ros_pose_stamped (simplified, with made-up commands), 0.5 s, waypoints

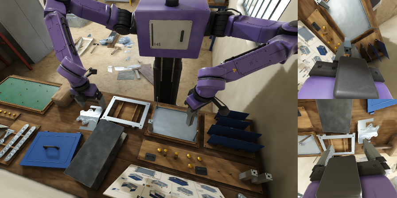R 467 -331 241, 0 0 -100, 0 -100 0, 94. L 466 124 254, -9 -7 -99, -62 79 0, 22. Base. Camera 815 9 765, -61 -12 -78, -14 99 -4
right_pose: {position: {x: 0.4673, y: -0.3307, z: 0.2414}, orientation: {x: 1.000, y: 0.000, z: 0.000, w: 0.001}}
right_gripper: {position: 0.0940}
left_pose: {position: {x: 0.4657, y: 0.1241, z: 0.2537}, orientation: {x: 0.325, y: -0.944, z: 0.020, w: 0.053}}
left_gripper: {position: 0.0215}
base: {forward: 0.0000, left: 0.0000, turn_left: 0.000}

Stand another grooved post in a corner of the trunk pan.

right_pose: {position: {x: 0.4674, y: -0.3310, z: 0.2413}, orientation: {x: 1.000, y: 0.000, z: 0.000, w: 0.001}}
left_pose: {position: {x: 0.3212, y: -0.0172, z: 0.2497}, orientation: {x: 0.044, y: -0.996, z: -0.001, w: 0.077}}
left_gripper: {position: 0.0000}
base: {forward: 0.0001, left: 0.0000, turn_left: 0.000}
